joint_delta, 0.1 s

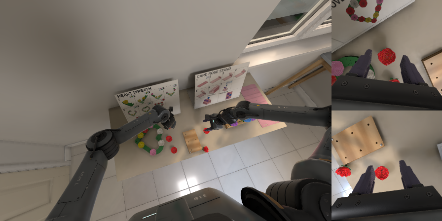R joints 74 74 -123 111 -32 -6 -140, 318 -344 108, 7 29 -95, 97 -24 0, 57. L joints 55 -1 -94 67 -61 -35 -71, 411 -100 71, 13 -11 -98, -64 -77 0, 66. Torso joints 585. Base. Camera 214 -16 893, 35 -10 -93, -28 -96 0

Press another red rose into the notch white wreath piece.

L486487482459539510469500 B500500500
